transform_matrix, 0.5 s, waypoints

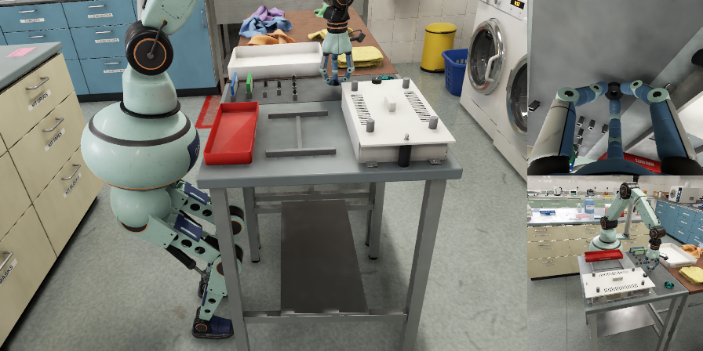R 480 145 38, -1 0 -100, -6 -100 0, 20, tips 0 -20 147, 16 8 146, -15 8 145. Base. Camera 276 -1119 513, -3 84 -54, 100 -1 -7
matrix: 0.998 -0.055 -0.008 0.480 -0.055 -0.998 -0.003 0.145 -0.008 0.004 -1.000 0.038; gripper: 0.020; thumb: 0.000 -0.020 0.147; index: 0.016 0.008 0.146; middle: -0.015 0.008 0.145
base: 0.000 0.000 0.000

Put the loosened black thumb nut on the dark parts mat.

matrix: 0.999 -0.052 -0.005 0.480 -0.052 -0.999 0.000 0.145 -0.005 0.001 -1.000 0.011; gripper: 0.006; thumb: 0.001 -0.008 0.142; index: 0.004 -0.002 0.139; middle: -0.010 0.003 0.142
